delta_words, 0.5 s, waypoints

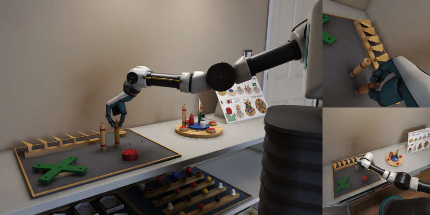R -183 275 1022, 0 100 0, -97 0 26, 12, tips 15 32 124, 24 59 125, 6 59 125, -9 40 59, -21 39 53. Base. Camera 1205, 0 20 98, 100 0 0

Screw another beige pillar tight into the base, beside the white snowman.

R right 40 up 40 away 20 ccw 6 close 12t501510497i499495499m500495498r499501497l500502498 B500500500
